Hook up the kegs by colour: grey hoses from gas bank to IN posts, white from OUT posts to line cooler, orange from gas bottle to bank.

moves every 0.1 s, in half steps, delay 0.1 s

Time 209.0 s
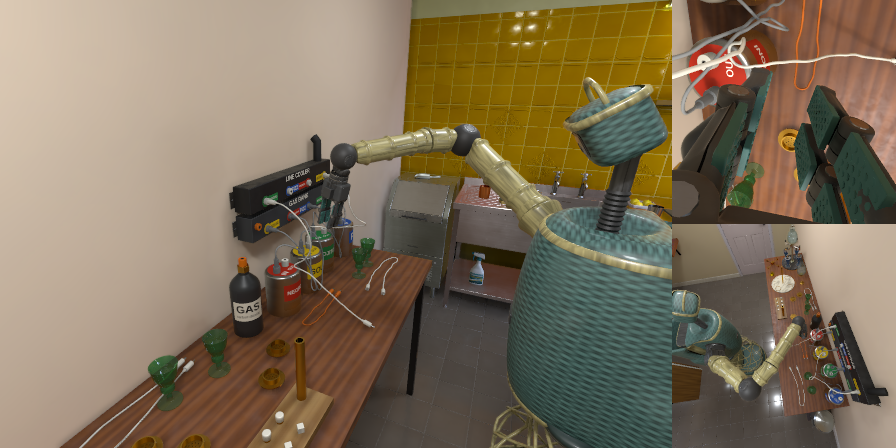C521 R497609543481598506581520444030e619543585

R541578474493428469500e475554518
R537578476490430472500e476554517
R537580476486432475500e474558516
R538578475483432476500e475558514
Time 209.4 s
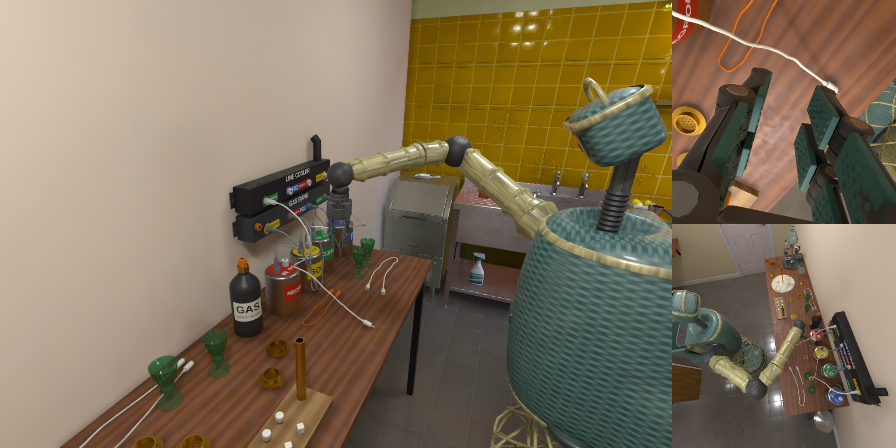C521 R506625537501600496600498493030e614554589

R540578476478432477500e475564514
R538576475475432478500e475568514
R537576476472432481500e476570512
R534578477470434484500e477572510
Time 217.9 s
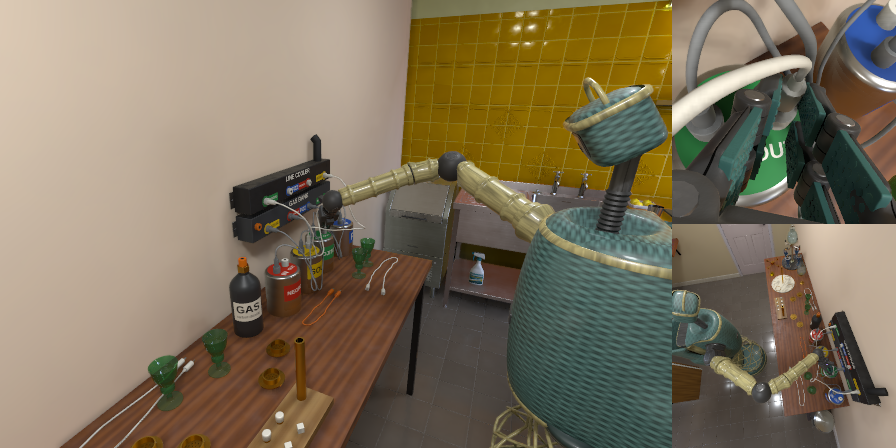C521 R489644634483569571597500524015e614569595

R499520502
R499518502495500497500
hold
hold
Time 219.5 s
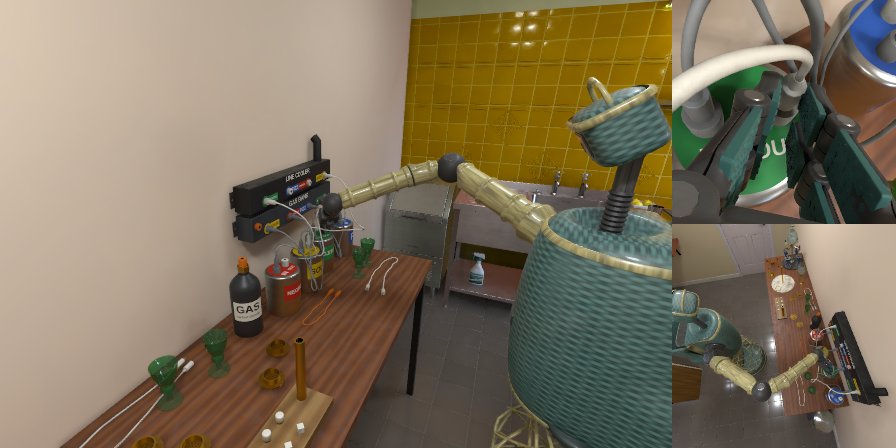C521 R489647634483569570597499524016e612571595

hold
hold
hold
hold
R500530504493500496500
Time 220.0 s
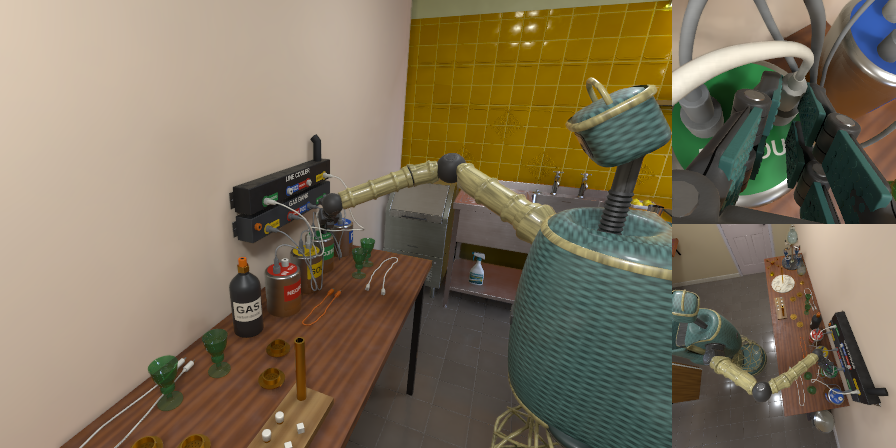C521 R489647634483569570597499524015e612571595

R501516503496500498500
R499504502500500500500
R498492499502500501500e504500502
R498490499
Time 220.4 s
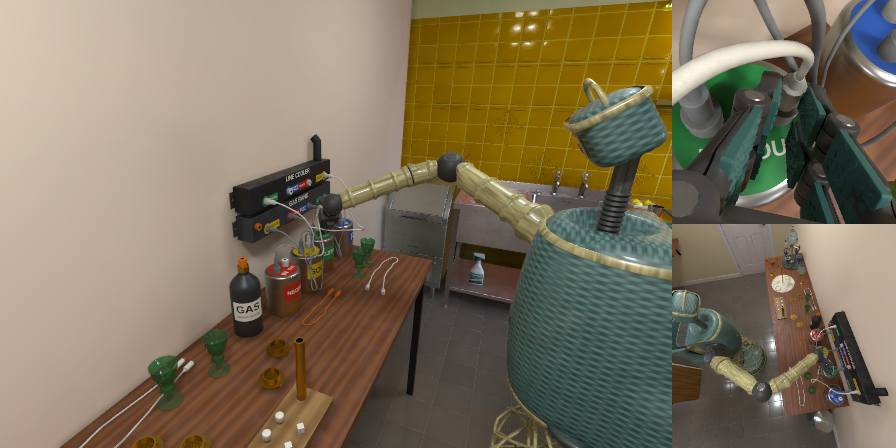C521 R489647634483569571597499524015e613570595

hold
hold
R498490499504500502514
hold
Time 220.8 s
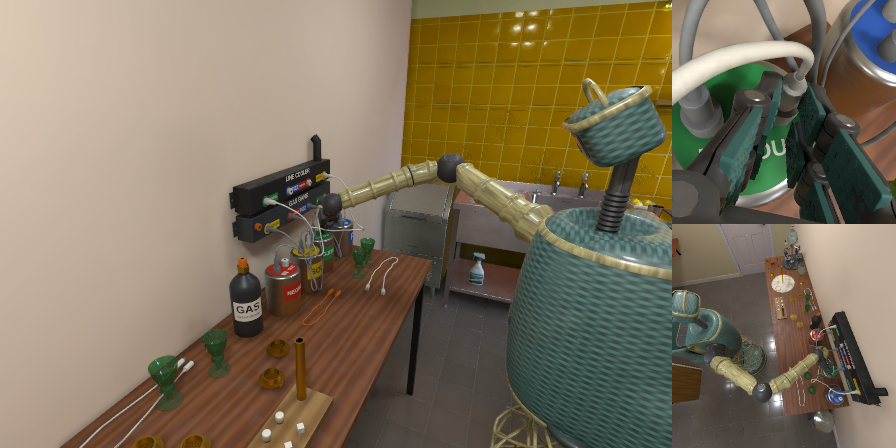C521 R489647634483569570597499524015e613571595

hold
R501502498
hold
hold
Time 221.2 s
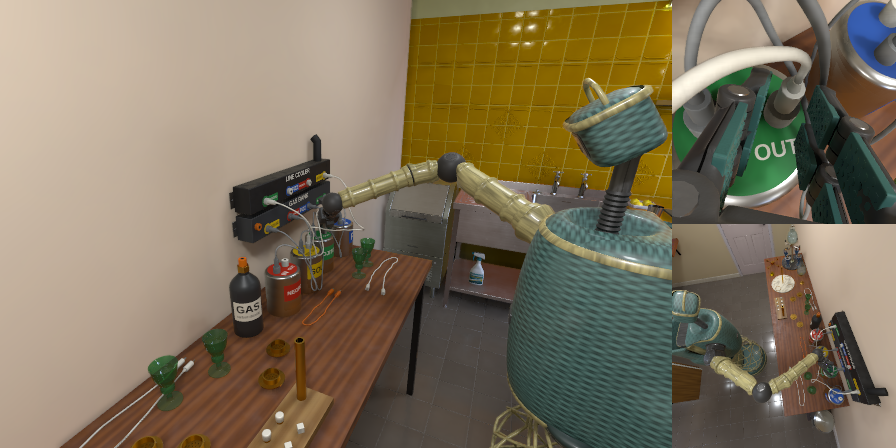C521 R489646634483568571597500524030e613570595

hold
hold
hold
hold
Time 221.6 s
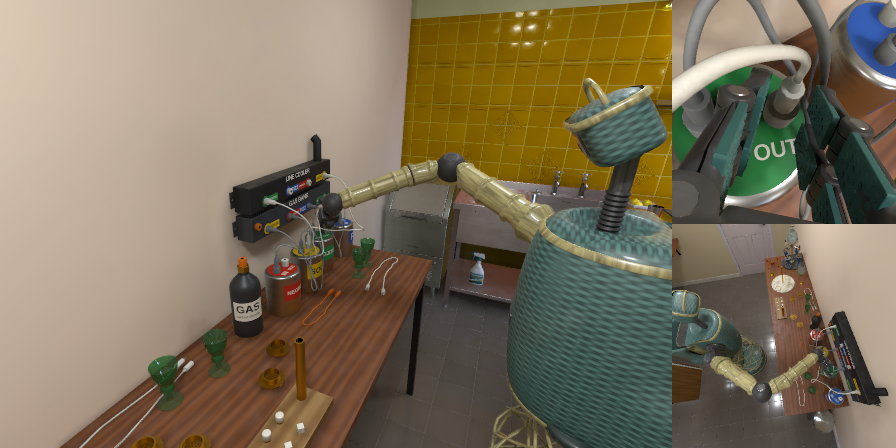C521 R489646634482568571597500524030e613570595

R505484482
R509464462
R515440440e520464497
R522426426e524458497
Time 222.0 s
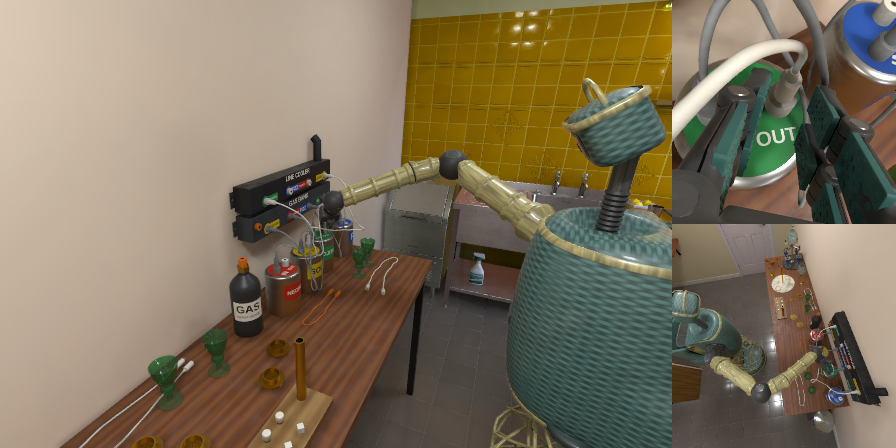C521 R490641629482568571597500524030e615567595

R528418420496500500500e530452495
R530416416491502500500e532454494
R533416414480502503500e541460499
R537420411467502503500e549470505
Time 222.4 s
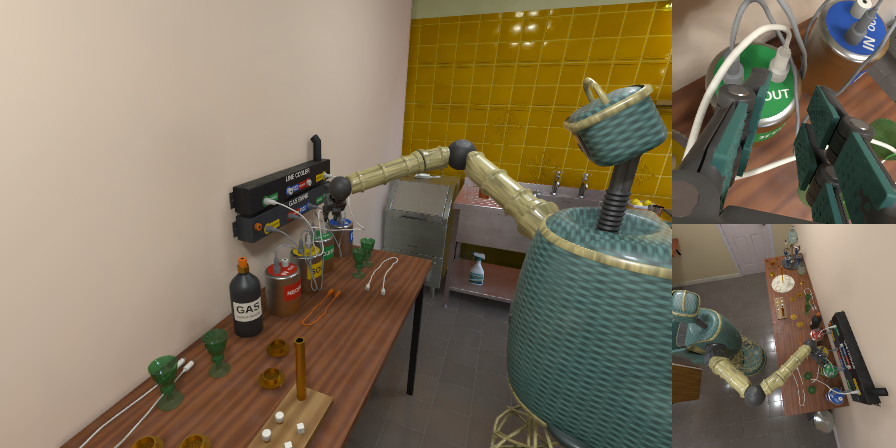C521 R496624611482571568597501524030e621557594

R548430408455504504500e561482513
R561450408448504505500e569498522
R576482413444506505500e580518532
R587512419442506504500e587538541
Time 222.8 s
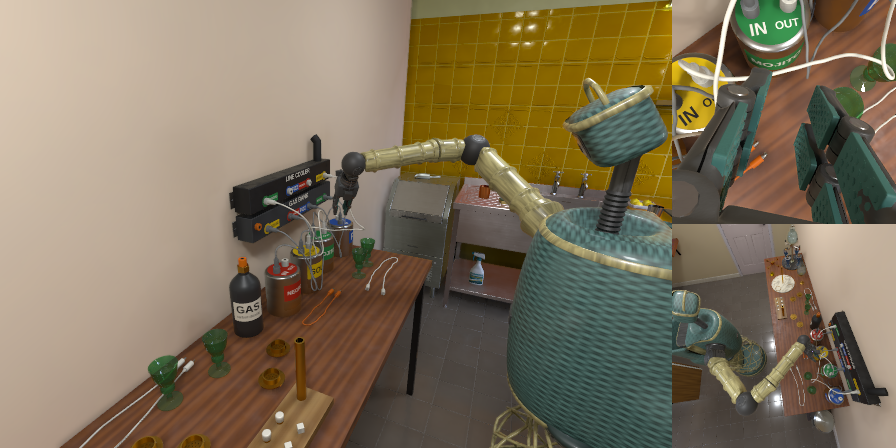C521 R508611592480588543597512520030e634553597

R594546432441506501500e592558545
R593566447442506499500e591570542
R588580460443506497500e591578538
R582588473444506496500e586586533
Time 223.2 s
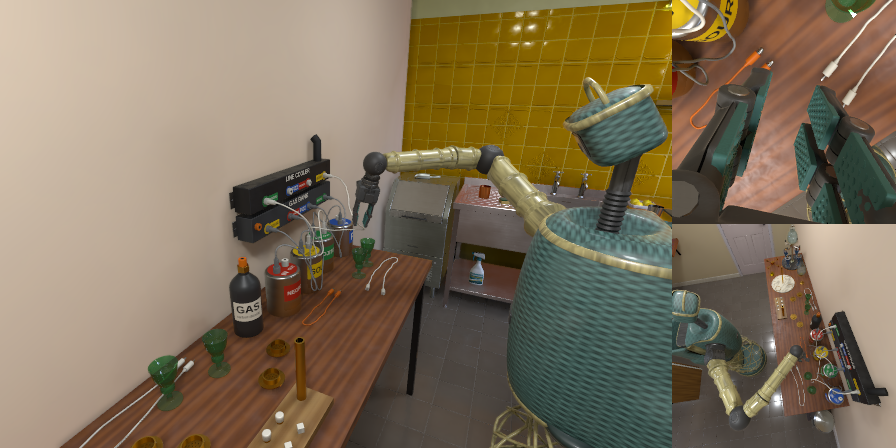C521 R528621578480598504598519509030e653564606

R574596488443506493500e580588528
R565604504443506493500e570584521
R552610522444506491500e553582516
R542610535445506489500
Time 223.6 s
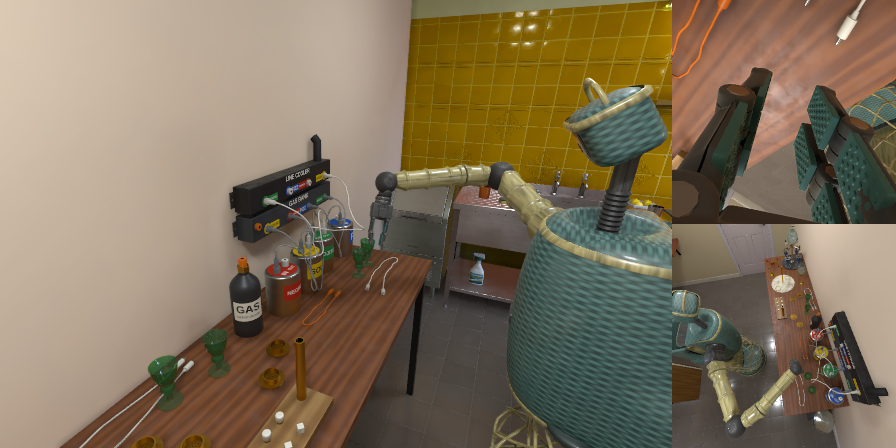C521 R543642577485593466599515497030e670582612

R535610541446506490500
R533612540449506489500
R528606528460502491500
R522598518472500492500e485546503
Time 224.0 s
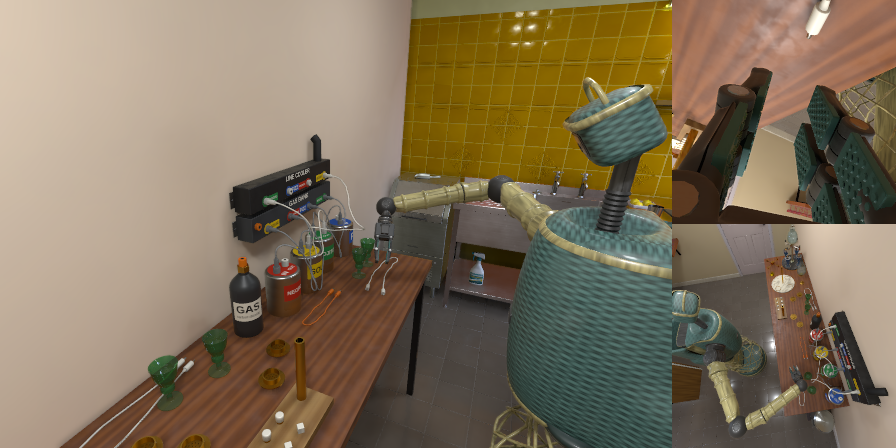C521 R551666586490574433599504489030e674596614

R512576506486500497500
R504552500495502497500
R502526496
R499508497
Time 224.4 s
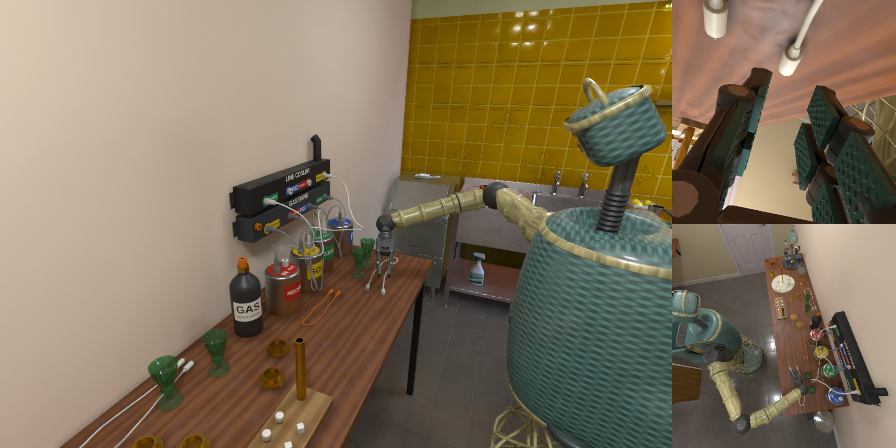C521 R553681588492567426599500489030e671604614

hold
hold
R497512480
R495526461499500502500
R493534456
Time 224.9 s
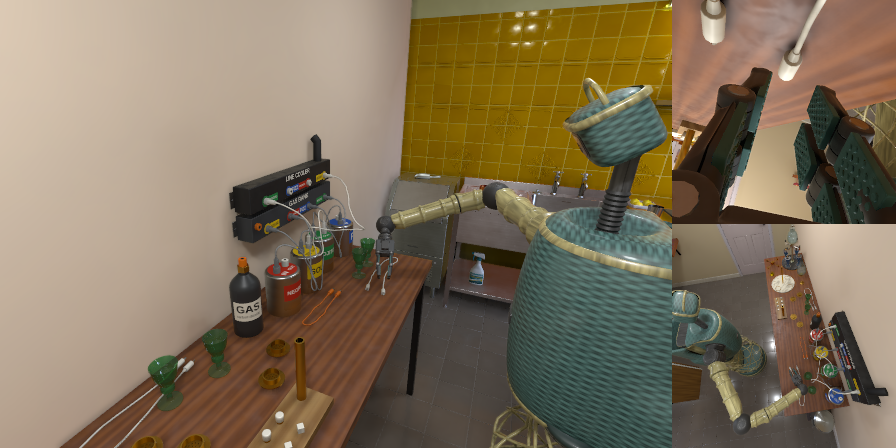C521 R553683586492567426599500489030e670604615

R494536463
R497534476
R499528488
R500516496
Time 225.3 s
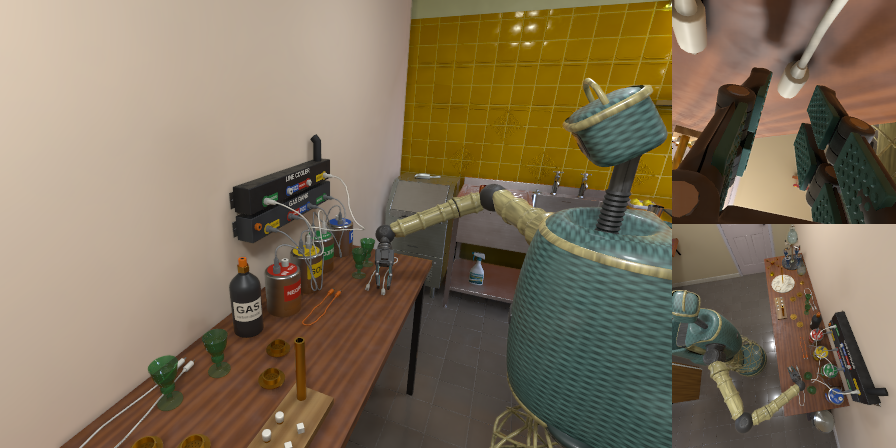C521 R552690579491567426599500489030e668606615

hold
hold
R498500499500500500470
hold
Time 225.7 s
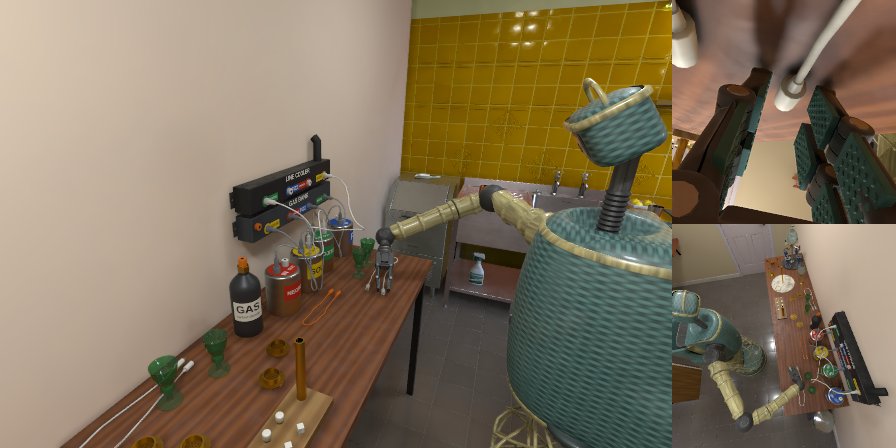C521 R552692578491567426599500489030e667607615

hold
hold
hold
hold
R503476490
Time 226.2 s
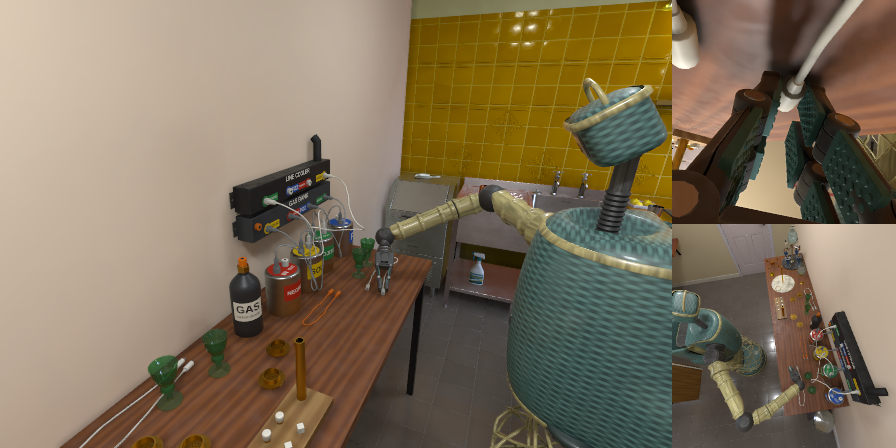C521 R552693578491566426599500489015e667607615

R503450481
R500422469503502499500e530482500
R494400459501504498500
R488392453502508496500
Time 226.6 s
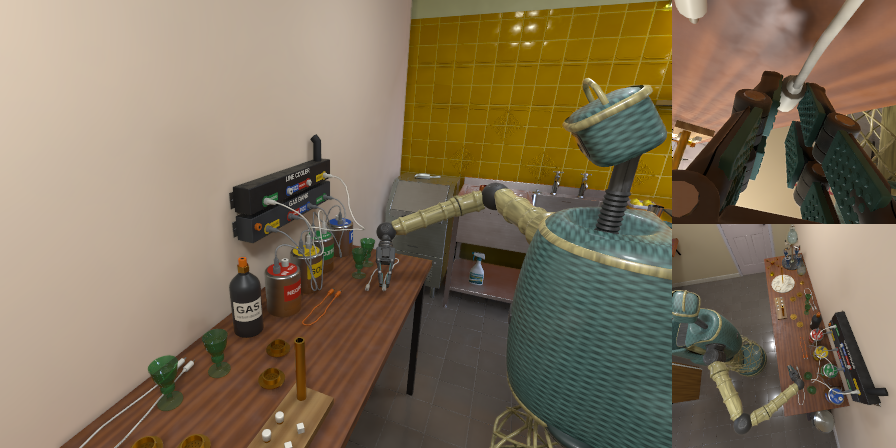C521 R552683575491567426599500488015e671604615

R479390449504510497500
R475390444505512496500
R471388442505516494500
R469390443507520495500e491460495
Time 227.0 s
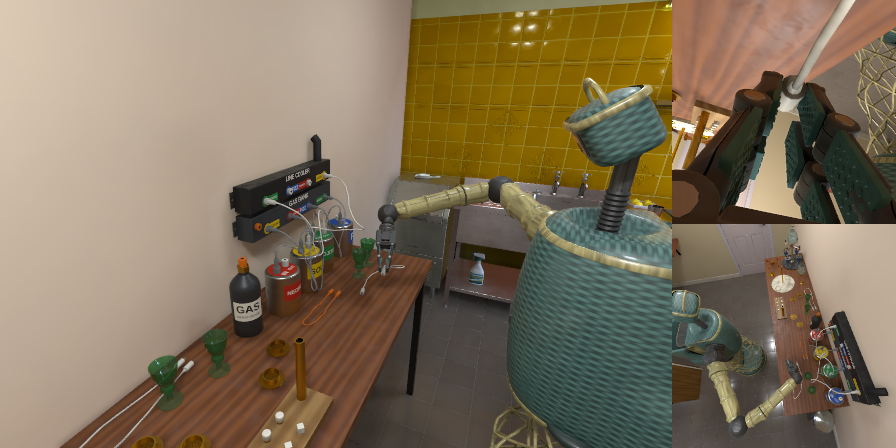C521 R548659564487570429598498480015e674596614

R468390445507522495500e489458494
R468392445507522495500e488452494
R468394445507524495500
R467392442507526495500
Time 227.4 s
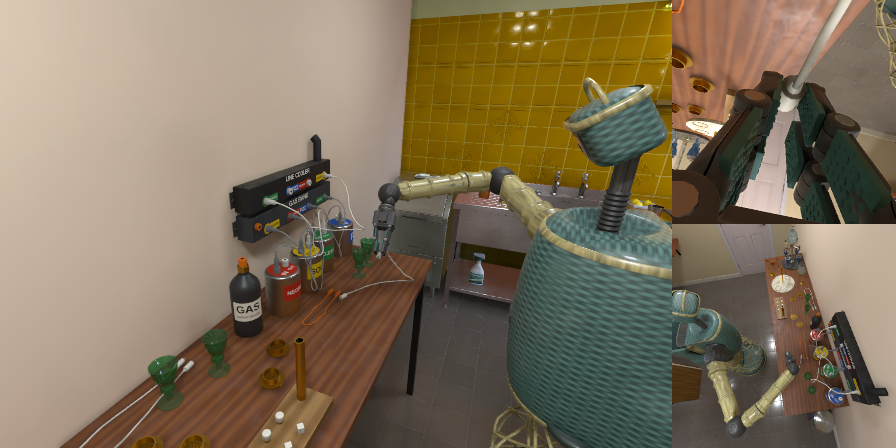C521 R542635552479574436594496465015e672586613

R469392443509526496500
R469390443508526497500e472432481
R468390445506526497500e470434480
R468392445505526496500
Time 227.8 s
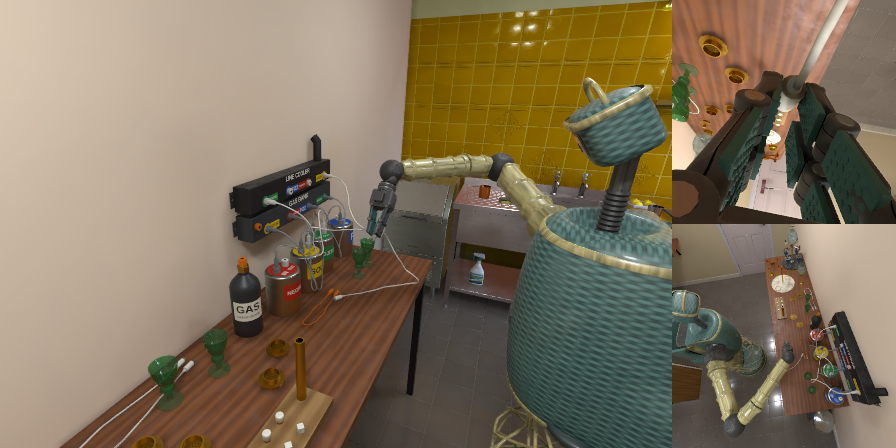C521 R535612540470579446585496447015e666571609

R466390444505526498500
R467390442505526498500
R469392443505526498500
R469392446504526500500e470416453
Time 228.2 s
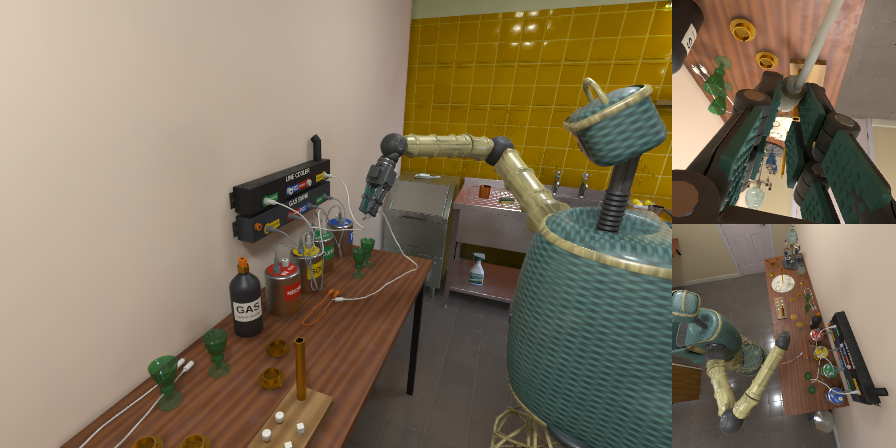C521 R528588528463582456573496431015e659553602

R469392446504526502500e472418450
R468392445504526502500e472414441
R469390443504528500500e473412434
R469392443504528502500e476416429
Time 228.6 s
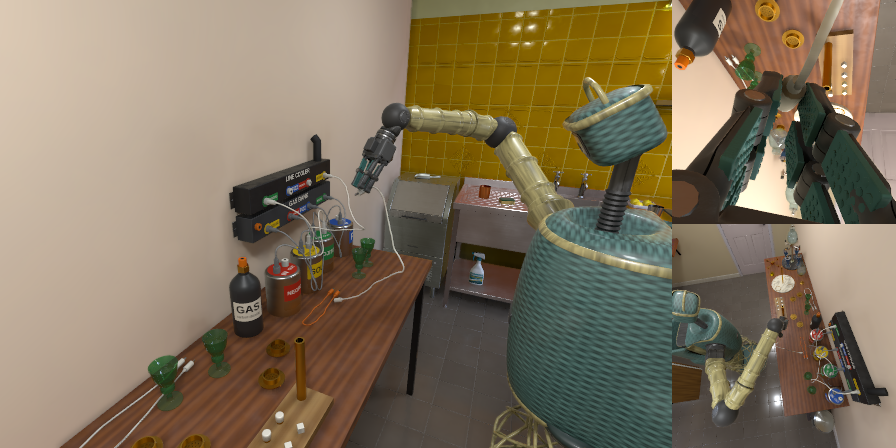C521 R522565516455583467558499418015e653534590

R468392445504526505500e478418425
R466392449503526504500e476422420
R462392456503528504500e475424417
R452408484503528504500e473442430
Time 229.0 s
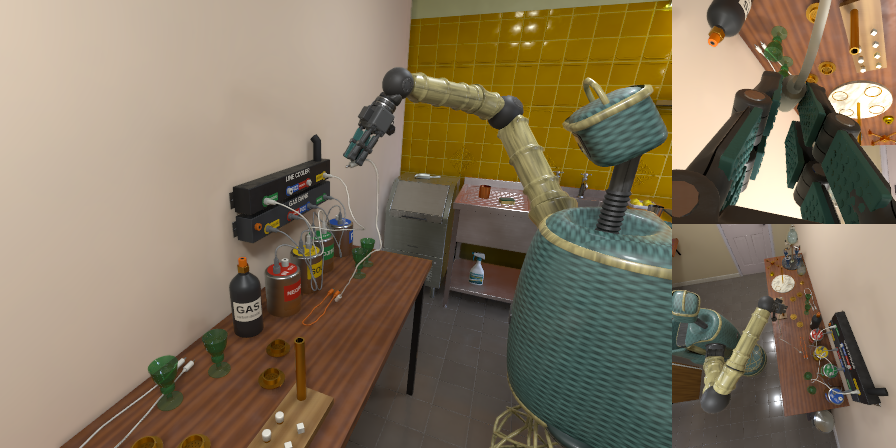C521 R515541505449583479540501408015e647516574

R440430521502526505500e473462448
R443484567501526507500e486488479
R455534600503528508500e503508508
R467558611503526508500e510518523
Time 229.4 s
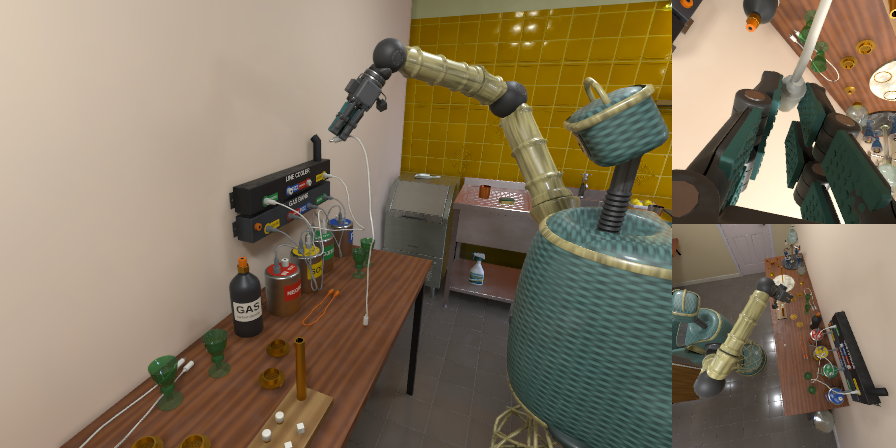C521 R503527508443582491520504402015e642507563

R472564607501526507500e511518526
R471570604501526507500e510516523
R471570604503526508500e509516522
R472570607502526510500e505516521
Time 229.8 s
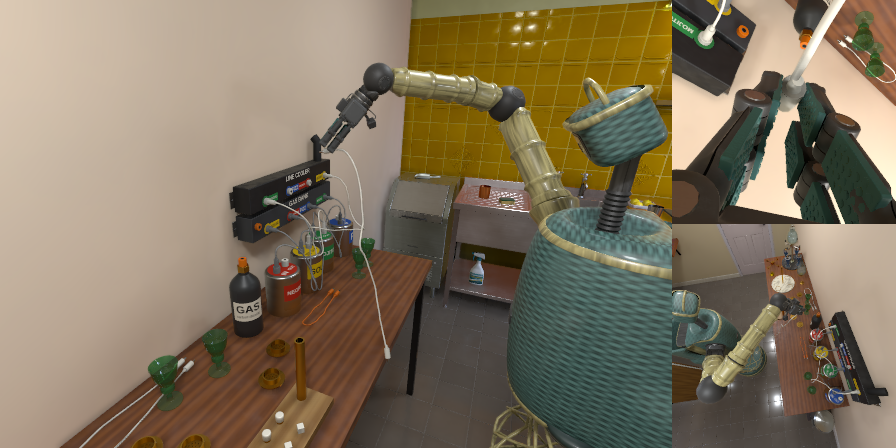C521 R496540531438579503500504400015e644511567

R473570608502526510500e502516519
R473570608502526510500e498518517
R472572607502526510500e492518516
R470572606500522509500e488520519
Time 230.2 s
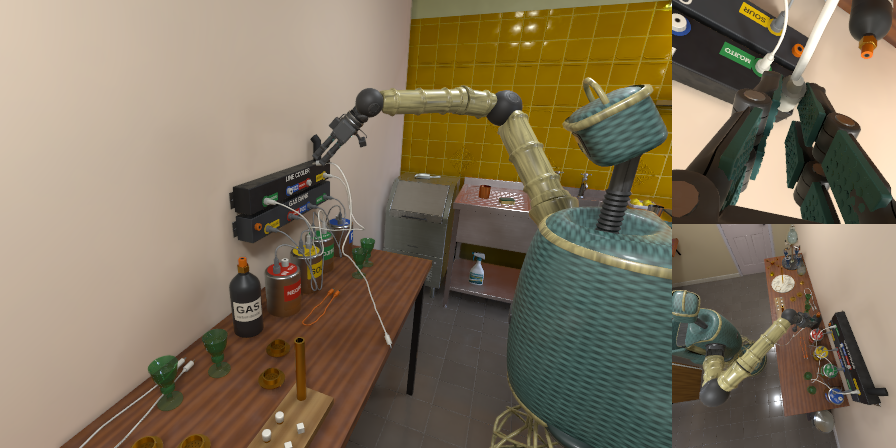C521 R489554553435574516481504402015e644514571

R470570606500520509500e484524519
R468568605500518509500e476528519
R463566602500516509500e468530517
R452556592501512507500e458532516
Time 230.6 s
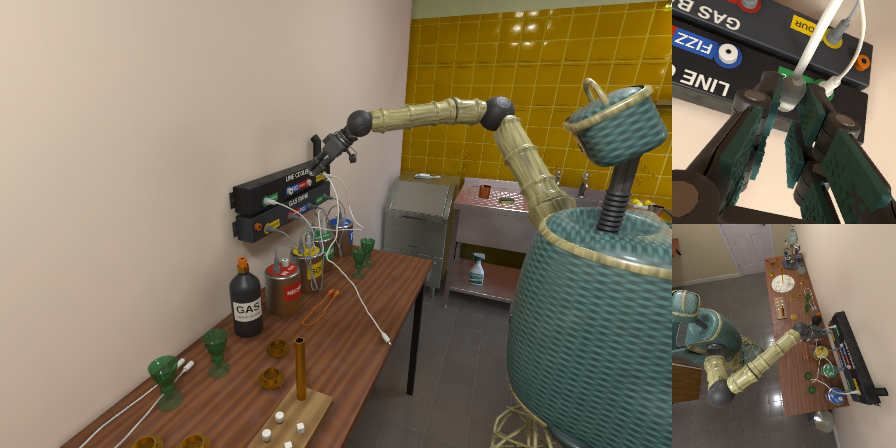C521 R482568576433570526466502406015e640520575

R445544580502508505500e449534512
R449526555e451528504
R457512532502502501500e458520499
R476502512
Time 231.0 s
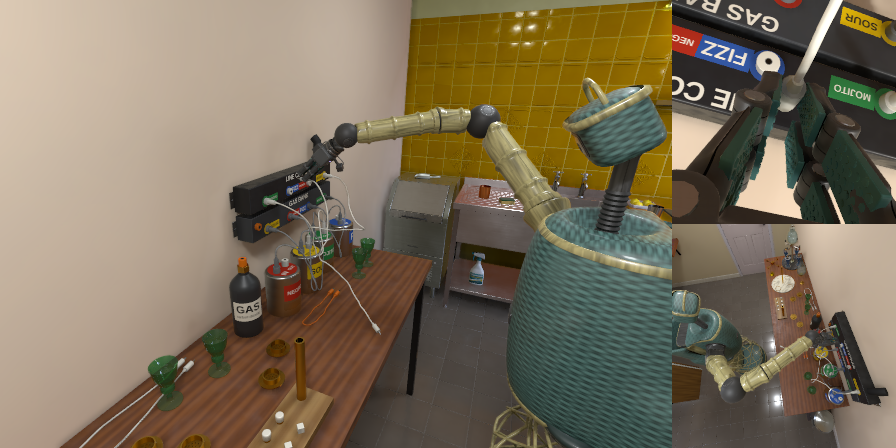C521 R470577593432567530460500408015e630526577

R493502501
hold
hold
hold
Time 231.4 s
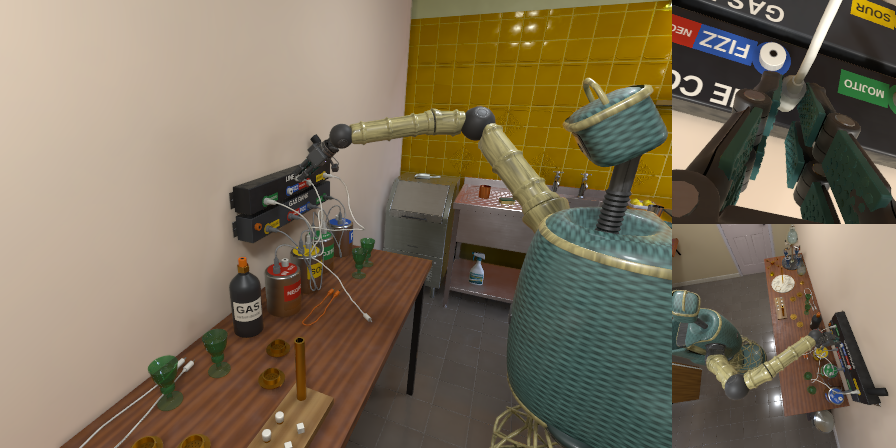C521 R467577595432567531459501409015e626527577

hold
R499500497
hold
hold
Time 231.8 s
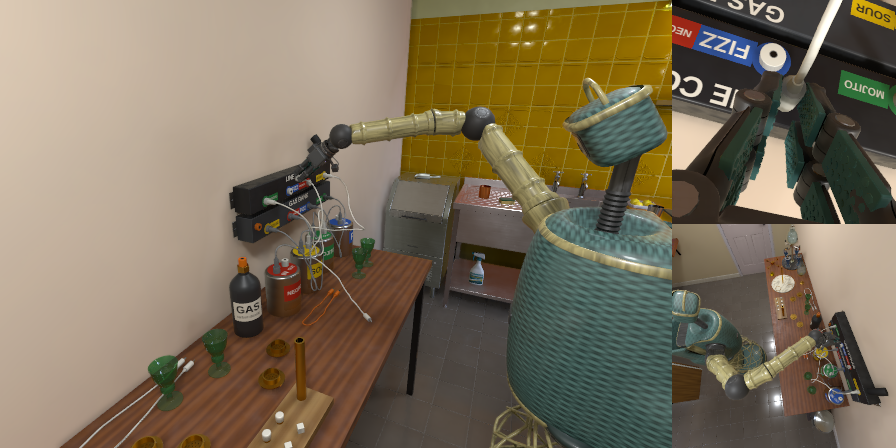C521 R467578595432567531459501409015e626527577

hold
hold
hold
R500520504
R500542513500502500500
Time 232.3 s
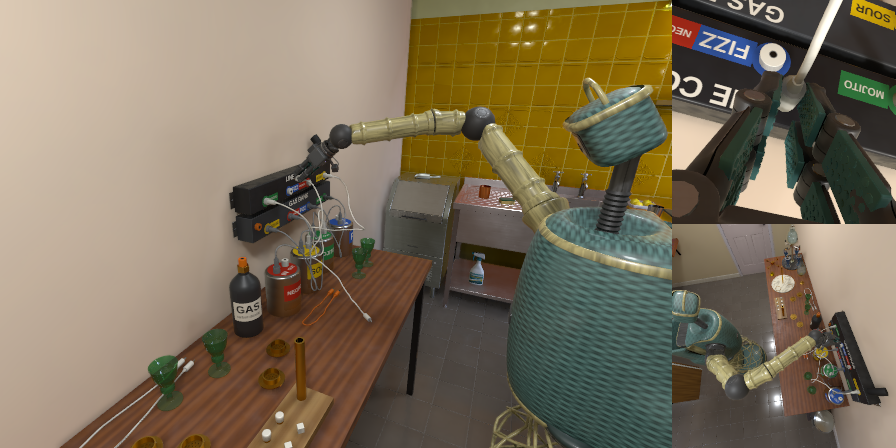C521 R467578595432567531459501409015e626527577

R499556520
R497556519e492518512
R494546515500502500500e488520510
R489530512
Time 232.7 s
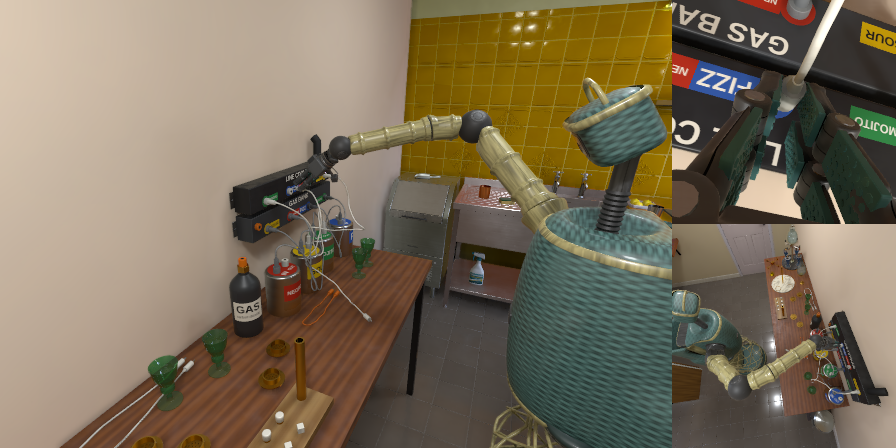C521 R467590599433567531458500409015e625530578

R485512508
R486502506
R486498506
R488500505
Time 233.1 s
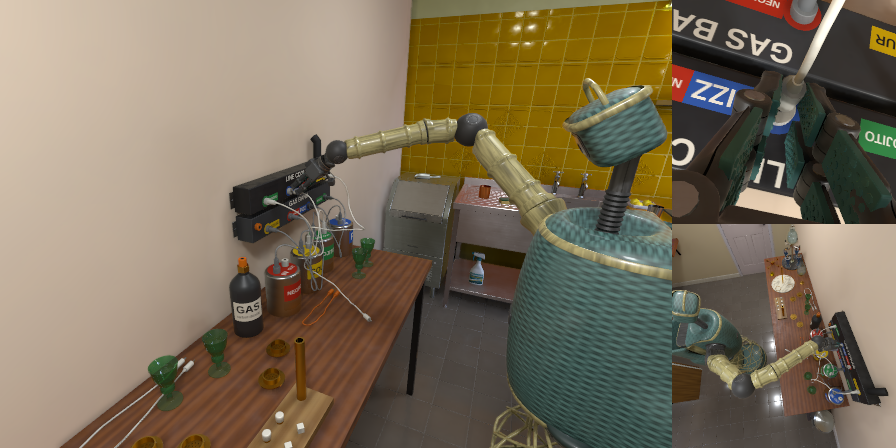C521 R464593601433567532458500409015e621533579

R486500506502500501500
R483500507503500504500
R486502506
hold
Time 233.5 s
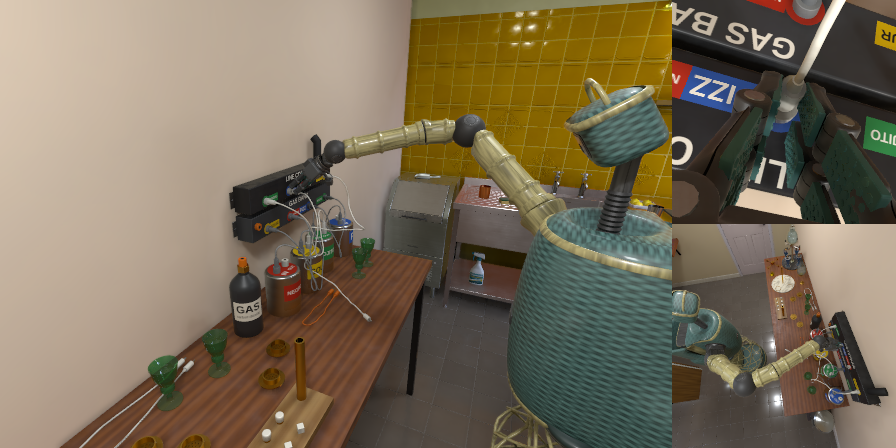C521 R462593602433567532458501409015e619534578

hold
R485502508
R477502510
R469504513502498505500
R465506516
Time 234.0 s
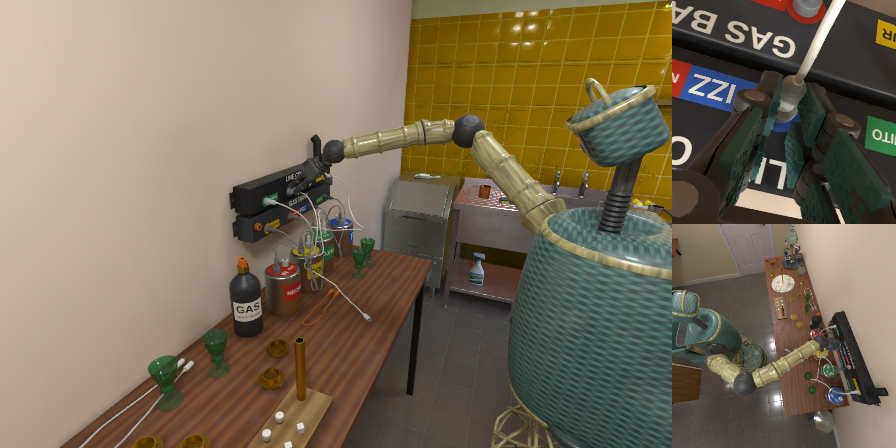C521 R461592602433568531458500409015e618535578

R465506516
hold
hold
R483504507504500505500
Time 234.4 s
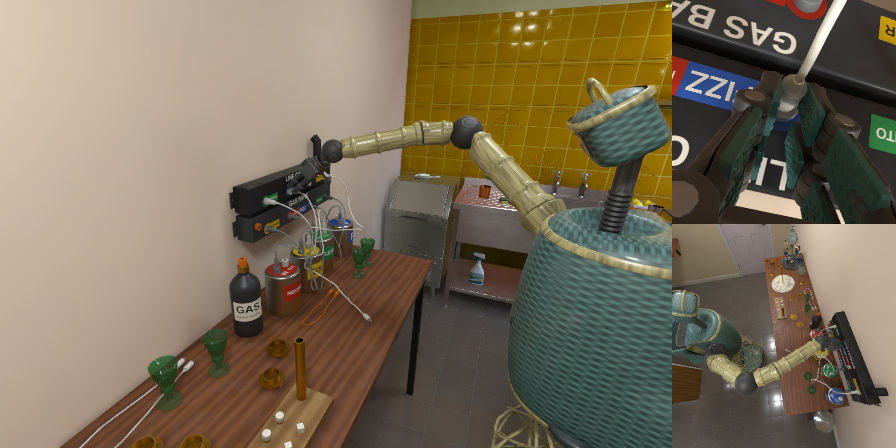C521 R460592603433567531459500409015e616536578

R489502503503500504500e503502504
R497500501499500502500
R502498496498500499500
R502498496
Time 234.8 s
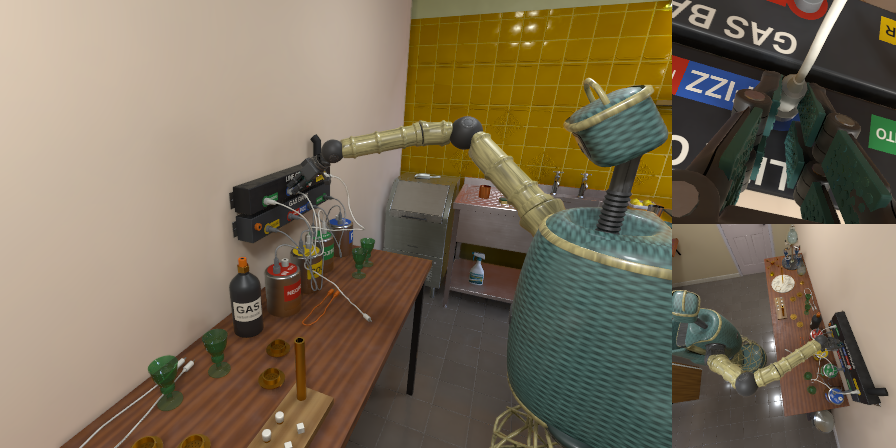C521 R460592603433567531459500409015e617536579

R503498495
R504498497
R502498496
R504498497500500500515
